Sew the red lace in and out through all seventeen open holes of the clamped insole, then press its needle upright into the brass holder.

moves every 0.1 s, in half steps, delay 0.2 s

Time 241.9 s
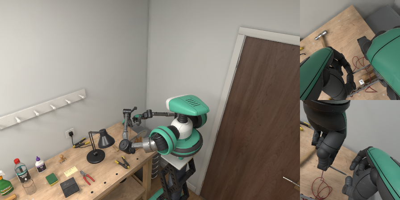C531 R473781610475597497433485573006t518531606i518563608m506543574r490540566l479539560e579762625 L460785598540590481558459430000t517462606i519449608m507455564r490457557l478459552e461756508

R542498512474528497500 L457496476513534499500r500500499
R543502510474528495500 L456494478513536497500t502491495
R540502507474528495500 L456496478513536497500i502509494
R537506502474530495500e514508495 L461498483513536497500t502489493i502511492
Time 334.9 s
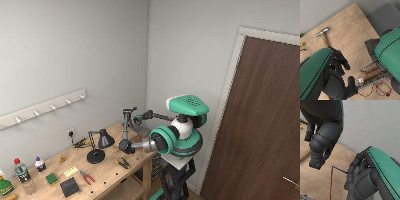C531 R472785611475597500430482569000t517539606i520551607m507545563r490542556l478541551e580773615 L461786598542589483564457436007t518469606i518437608m506457574r490459566l479461559e461756509

hold
hold
hold
L503498503
L507498506
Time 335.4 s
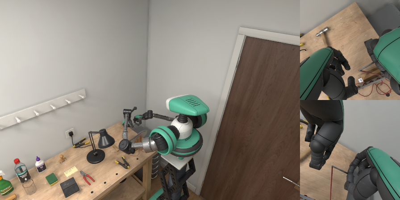C531 R472785611476597500430483569000t517539606i520551607m507545563r490542556l478541551e579773615 L462786598542589482564457436007t518469606i518437608m506457574r490459566l479461559e461756509

L515498512499498502500
L520500518
L521498520502498501500
L520498518502496501500
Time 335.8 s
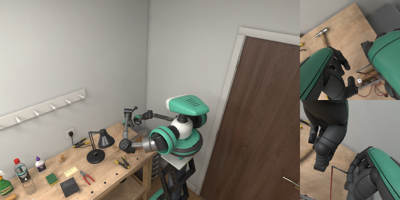C531 R472785611476597500430483569000t517539606i520551607m507545563r490542556l478541551e579773615 L464786600541589483565458437007t518469606i518437608m506457574r490459566l479461559e462756510

L514500510
L507500506
L501500502
hold
